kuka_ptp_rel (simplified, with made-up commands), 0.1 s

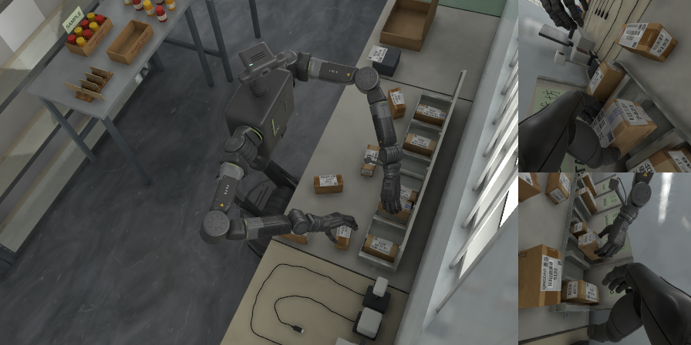R joints 115 81 -135 121 -122 15 167, 451 -300 193, 56 -9 -82, 43 88 20, 69, tips 15 5 124, 21 89 125, 4 89 125, -12 90 121, -27 91 109. L joints 93 7 -120 65 -60 22 125, 582 -76 127, 41 0 -91, 1 100 0, 52, tips 15 -11 125, 21 -78 126, 4 -77 125, -12 -78 121, -27 -73 109. Torso joints 370. Base. Camera 656 -985 1888, -32 41 -86, 89 43 -12

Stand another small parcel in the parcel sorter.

R: PTP_REL {A1 0.01, A2 0.01, A3 -0.02, A4 -0.01, A5 0.05, A6 -0.02, A7 -0.06}
R: GRIP(69.4)
L: PTP_REL {A1 0.06, A2 -0.01, A3 0.03, A4 -0.01, A5 0.03, A6 0.07, A7 0.00}
L: GRIP(37.1)
